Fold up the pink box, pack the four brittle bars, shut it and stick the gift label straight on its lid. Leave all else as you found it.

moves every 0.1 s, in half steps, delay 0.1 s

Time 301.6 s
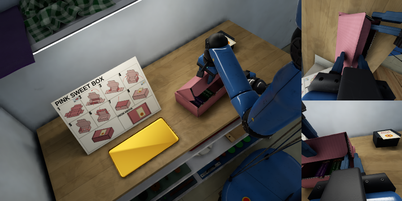C551 R553706435435519574575501566016e658655387 L527697422484597519565524428043e555655336

R569470539 L508528487521498518500
R561472548 L508530489523500520500
R537484532500500500500 L508530491523500522500
L505530493525498520500
R500500502 L503530492523500518500
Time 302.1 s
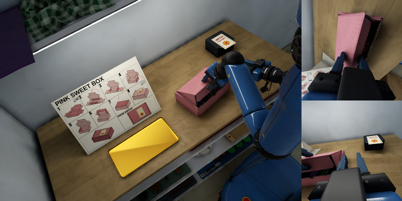C551 R568700443435519574575501566030e672651377 L529704420466586537558550436043e559657320

L503528494520500517500
L503522496518498515500
L503518496513500510503
L503510494496500497500
L505502495480500483507
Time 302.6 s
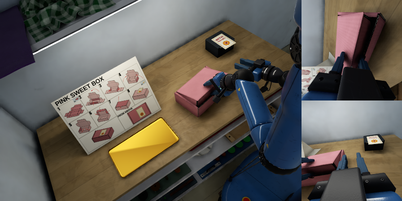C551 R567700444435519574575501566030e672651377 L530710418456575549550566444043e560657310

L505498495474500476500
L505500495474500476506
L507502495474500476500
L505504495472500475500
L505504495472500475500
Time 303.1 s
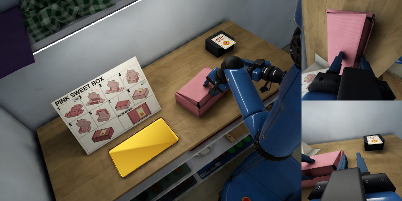C551 R567700444435519574575501566030e672651377 L532710416475592529562538431052e559657319

L505506495474500476500
L503508496474500476500
L502508498472500475500
L502508498472500475500
L500508498475500478500
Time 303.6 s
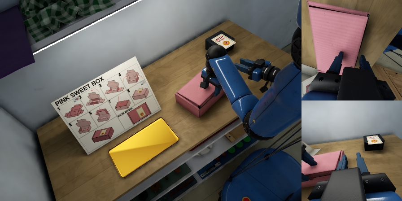C551 R567700444435519574575501566030e672651377 L533712415498600503567504426052e555655335

L500510500482500485500
L500512500489500490500
L500510500
L500510500
hold
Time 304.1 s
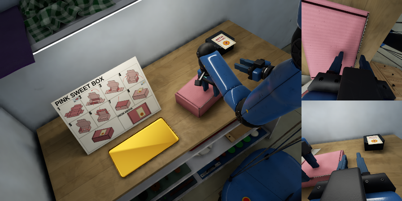C551 R567700444435519574575501566030e672651377 L533714415509599491566488426052e551652344

hold
hold
hold
hold
R498500502
R497500504
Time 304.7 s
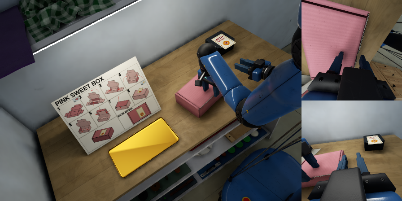C551 R567700444435519574575501566030e672651377 L533714415508599492567488426052e551653344

hold
hold
hold
R502502511485504504500 L468478523512500512481
R503504521472506510500 L435452540525500522467
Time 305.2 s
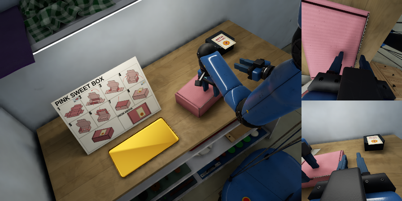C551 R567700444436520574576502565030e671651377 L532714416507599493567490426052e551653344

R502504523470508513500 L425446512527500523500
R501504520469508515500 L429458464521500520460
R501504518471506518500 L432466432518500517460
R503502519473506518500 L432470416516500515462
R503502519474506520500 L428478416512500512500
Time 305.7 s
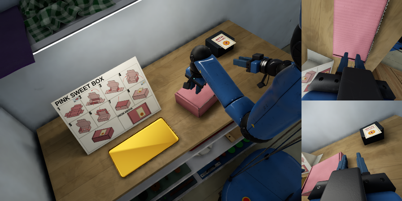C551 R568702451436532570577532555030e669651372 L512702410488598514566518427017e553655333

R502504523476508523500 L424486419509500509500
R500506524478506523500 L419494422
R498504524480506523500 L422500429
R500504522480506525500 L452502456
R503504521481506527500 L484500485
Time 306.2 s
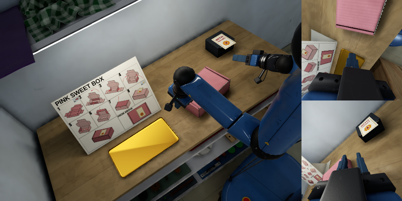C551 R568703457433532567570559541030e663652369 L492699389483597520565526428000e556657321

R502502523483508528500
R502502525486508526500
R502504523488508526500 L502500500
R502506523489508529500
R502506525489510529500
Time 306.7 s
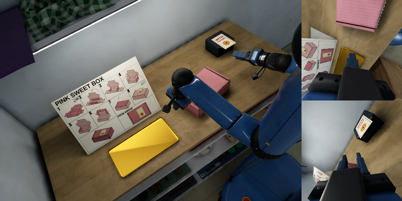C551 R568704463430524567553580526030e657654369 L492699388483597519565526428000e556657321

R502506525490510527500
R502506525492510527500
R504508523494512527500
R504508525494514525500
R504508525494514523500
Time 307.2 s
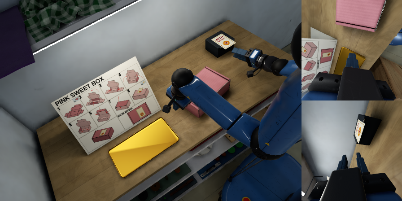C551 R569706470433512573532594514030e652655374 L491699388483597519565526428000e556657321

R504510525494516523500
R506510525495518521500
R506512525493518519500
R506512525493520517500
R508512526495522515500
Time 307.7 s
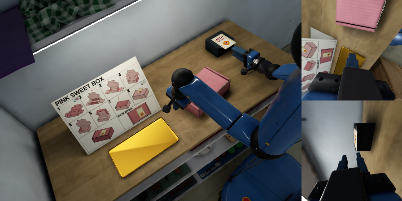C551 R570709477444503583513599505030e646657382 L491699388483597519565526428000e556657321

R508514526495522515500
R508514526494524513500
R506514523494524511500
R504510515497514506500
hold
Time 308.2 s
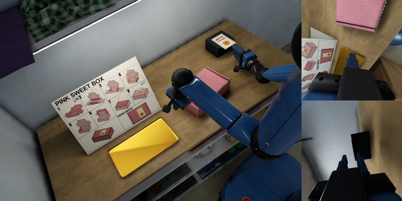C551 R572713484463501593501600499030e639657390 L491699389483597519565526428000e556657321

hold
hold
hold
hold
R500500498
hold
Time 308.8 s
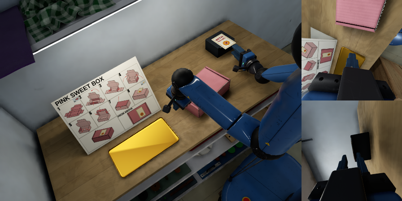C551 R573713484463501593501600499030e638657391 L492699388483597519565526428000e556657321

hold
hold
R494502513500500502494
R487504530498502502488
R486502538
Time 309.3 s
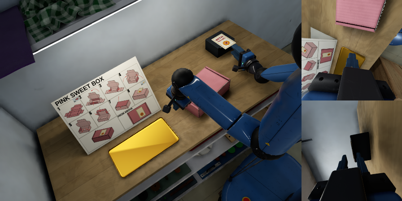C551 R572713486463501593500600499030e637657391 L492699388483597520565526428000e556657321

R486502534500500500484
R487500528
R492498523
R498498514
R499500504
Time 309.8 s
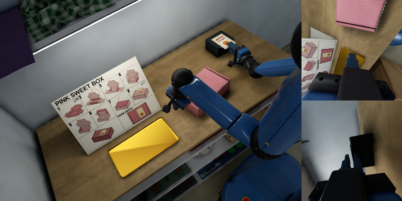C551 R568713494464501593500600498014e630656399 L491699389483597519565526428000e556657321

hold
R500498498500500500486
R500498500
R500500500
hold
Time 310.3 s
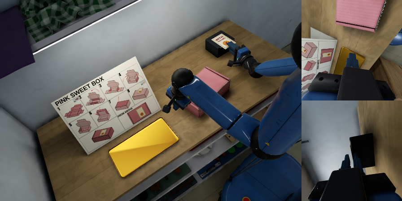C551 R568713494464502593500600498011e630656399 L491699388483597519565526428000e556657321

hold
hold
hold
hold
R503484492
R506464485
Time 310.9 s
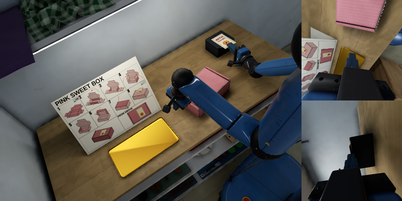C551 R568713494464502593501600498000e630656399 L491699389483597519565526428000e556657321

R511448471
R512436465
R513432470
R510434477
R504458488
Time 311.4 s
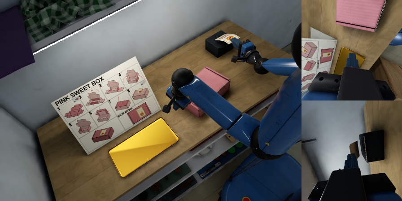C551 R571699487464502593500600498000e643657386 L492699388483597520565526428000e556657321

hold
hold
hold
hold
hold
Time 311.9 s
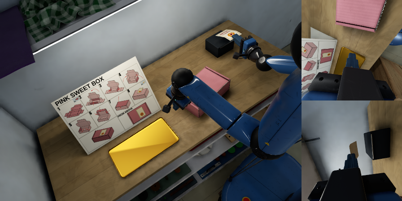C551 R572694486464502593500600498000e646657383 L491699389483597519565526428000e556657321

B498499504
B491493514
B482485528
B475478540
B471474546
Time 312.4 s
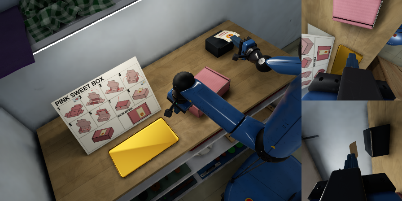C551 R569694483459502591501600498000e649657384 L493700382483597518568525431000e562657317

B469472548
B470474546
B476479538
B484487526
B494495512
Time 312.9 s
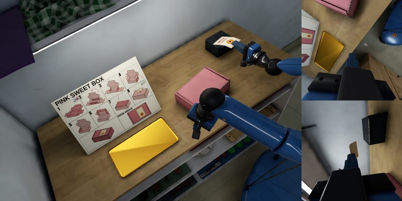C551 R568693472445501583500600498000e661657387 L511698359479596516578526444000e587657307

hold
hold
hold
hold
hold
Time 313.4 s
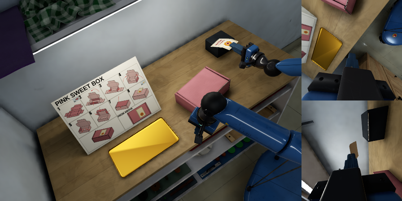C551 R565694470443502582501600498000e662657388 L510699357479597515580526445000e589657306

R482496471495502495500 L486500546498506500500
R457496442489502490500 L465504592496514497500
R444498432486502488500 L455506606497516495500
R444496434486502486500 L454506608497516495500
R448494433486500488500 L458502609497514495500
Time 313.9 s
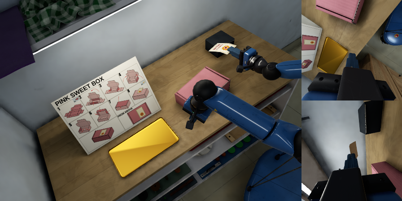C551 R559693460445510583507599492000e662657390 L505700373482597514575523439000e578655316

R454492432488500488500 L465500606497514495500
R456490430488502488500 L465500604496516497500
R454494432486502488500 L466500598498516498500
R450500431486502488500 L478500559
R450506431488502488500 L491500519
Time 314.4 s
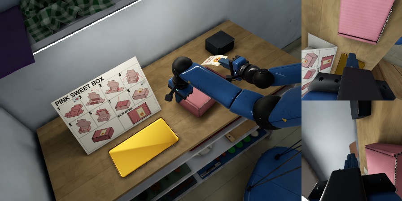C551 R546691441448528581519596479000e654657392 L494701402488598513566518427000e558642338

R450512431488502488500
R456514436488502488500
R474508461 L502498498500500500500
R494502489496500497500
hold
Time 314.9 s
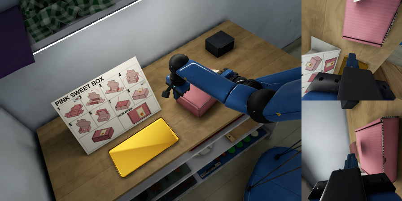C551 R534694424453541579528591469000e639656389 L493701404488598513566518427000e557640340

R502500502
hold
hold
L498500498
L498500498
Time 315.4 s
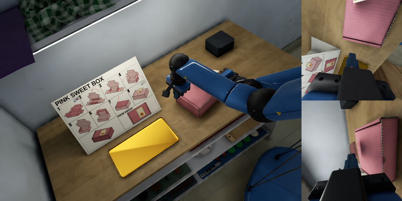C551 R534694424453542578528591469000e639656389 L493701405488598513566518427000e557640340

hold
L500500500
hold
hold
R491510505
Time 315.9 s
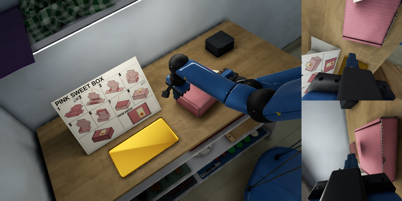C551 R534694424453542578528591469000e639656389 L493701404488598513566518427000e557640340

R484522510500498500500
R489524506
R498522502
R503522494502500502500
R510524489
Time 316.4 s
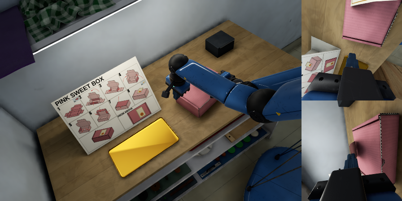C551 R532699426453542578529591469000e636655389 L493701404488598513566518427000e557640340

R512526490504500503500
R510528489503498505500
R506526491
R505524493502500502500
R505522495
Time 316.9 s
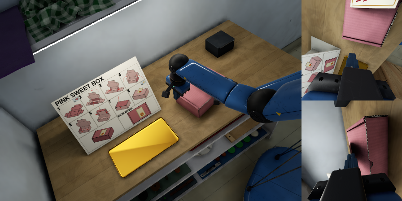C551 R534707423451538578526592471000e636655389 L493701404488598513566518427000e557640340

R505518497502500500514
R502508498502500500509
R500500500500500500500
R500496500
hold
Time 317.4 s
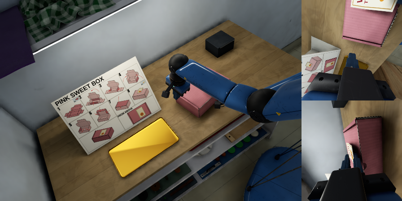C551 R534710422451537579525593472009e635655388 L493701404488598513566518427000e557640340

hold
hold
hold
R512500498498494502500
R525500498495486505503 L505500505
R537498498495480507500 L524504526504500503500
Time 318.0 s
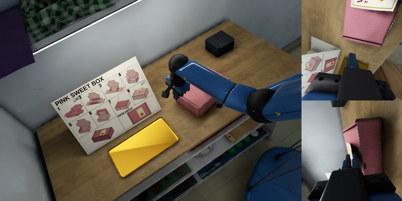C551 R536710422448537577525593472009e637655388 L493701404488598513566518427000e557640340

R545496499495476507509 L543510547505500505500
R552490506495478507500 L554514557505500507500
R553486512495482505506 L553514559507500507500
R552486516497484506500 L552514557507500505500
R552486516497482506506 L550514557507500505500
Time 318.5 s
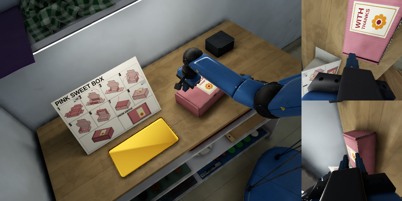C551 R549708424432538563525593472024e661657392 L505704418483597518565525428000e562641344

R552486516497482506500 L549512559507500505500
R548486516497486506500 L552512557507500505500
R529490509497492504500 L552512557507500505500
R510496504 L548516554507500505500
L527528533
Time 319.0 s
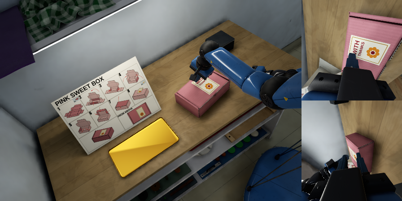C551 R561705427423536553525593472030e679654389 L519708434478595524564533430000e568640350

L507538509
L498528500
L500510498
L506496491
L515484482
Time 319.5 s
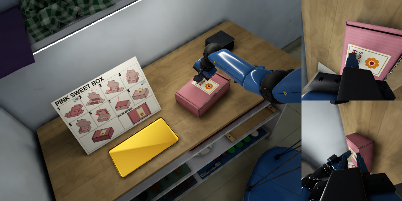C551 R560705427423536553525593472030e679654389 L521714437477594525563534430000e569638353

L525482472
L535492461
L523510471
R502498498 L508522489
L500520498
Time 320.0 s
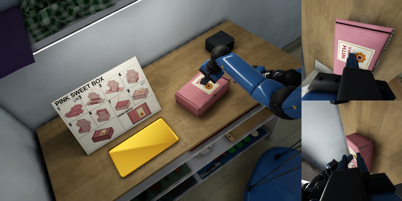C551 R560705427423536553525593472030e679654389 L528713430477594525563534430000e575645344

L500510500
L505496495
L513482484500500500500
L527480470
R500498498 L537490461
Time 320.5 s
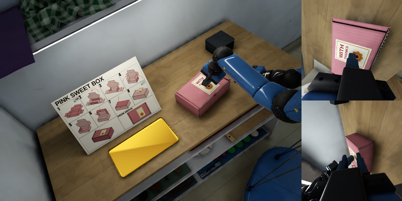C551 R560705428423537553525593472030e680654389 L530712427477594525563534430000e576647342

L524510474
L508524491
L500522500
L498510502
L498494502
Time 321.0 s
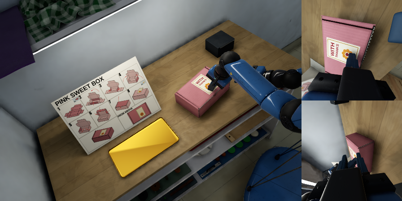C551 R561705427423536553525593472030e679654389 L534714423477594525563534430000e580650336

L498480502
L498480502
hold
hold
hold
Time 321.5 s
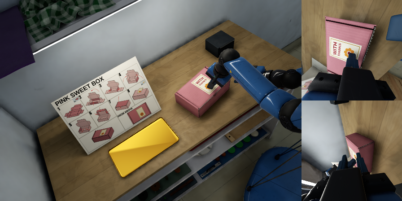C551 R560705427423536553525593472030e679654389 L534712423477594525563534430000e580650335

hold
hold
hold
L502498502
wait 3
R500488500500500500510 L477468482500500500526
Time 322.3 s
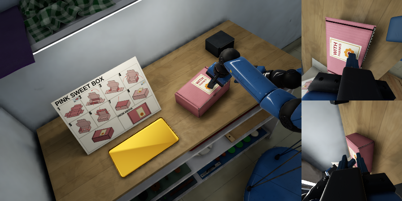C551 R560705427423536553525593472030e679654389 L534711423477594525563534430000e580650336

R500478500500500500520 L453438462500500500539
R500476498 L437444449
R500474498500500500530 L428466442500500500540
R500474500 L423478439500500500540
R500476500500500500511 L418482440500500500540
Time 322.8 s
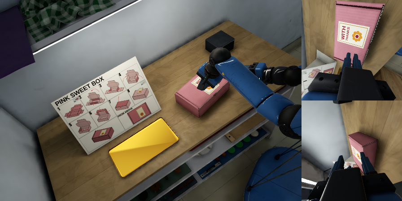C551 R560700427423536553525593472059e681654389 L521700413477594526563534430017e577651331

R500474500 L416484440498500502528
R500476500 L419486438498500502524
R500486500 L419486438
L424486443
L453492464
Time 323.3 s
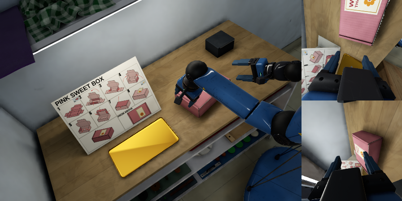C551 R560694427423537553525593472070e683653389 L498696396477594525563534430070e569650327

hold
L500498500
hold
hold
hold
